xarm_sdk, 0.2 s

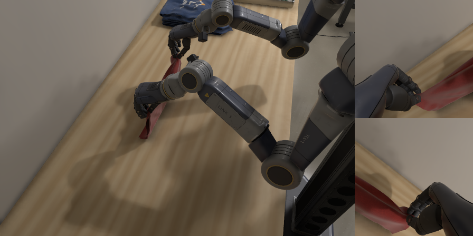R 564 -136 151, 19 0 -98, 98 1 19, 0, tips 15 35 124, 20 49 125, 4 48 125, -13 47 122, -28 49 109. L 561 147 150, 20 0 -98, -98 -1 -20, 0, tips 15 -40 125, 22 -53 126, 4 -51 125, -13 -47 122, -28 -49 109. Base. Camera 280 662 778, 22 -61 -76, -95 -31 -3
right.set_servo_cartesian([563.8, -135.8, 150.5, 168.8, 0.2, 90.6])
right.set_gripper_position(0)
right.move_thumb(14.9, 34.7, 123.7)
right.move_index(20.4, 49.1, 124.7)
right.move_middle(4.3, 47.6, 125.3)
right.move_ring(-12.7, 47.1, 122.0)
right.move_little(-28.0, 48.6, 109.4)
left.set_servo_cartesian([561.3, 146.7, 150.3, -168.6, -0.4, -89.6])
left.set_gripper_position(0)
left.move_thumb(15.2, -39.8, 125.1)
left.move_index(22.2, -53.1, 126.3)
left.move_middle(3.8, -50.6, 125.4)
left.move_ring(-12.6, -46.6, 121.8)
left.move_little(-28.0, -49.2, 109.3)
base.move(0.0, 0.0, 0.0)

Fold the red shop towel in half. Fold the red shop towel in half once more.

right.set_servo_cartesian([536.4, -135.6, 136.1, 167.2, 0.1, 90.6])
right.move_thumb(15.5, 43.4, 121.2)
right.move_index(20.0, 44.5, 122.9)
right.move_middle(4.6, 44.1, 123.4)
right.move_ring(-12.6, 47.5, 122.0)
right.move_little(-27.9, 48.6, 109.4)
left.set_servo_cartesian([533.9, 146.8, 135.9, -167.1, -0.2, -89.6])
left.set_gripper_position(2)
left.move_thumb(16.1, -53.4, 120.6)
left.move_index(20.5, -42.8, 122.4)
left.move_middle(4.2, -47.9, 124.1)
left.move_ring(-12.6, -47.3, 121.8)
left.move_little(-27.9, -49.4, 109.3)
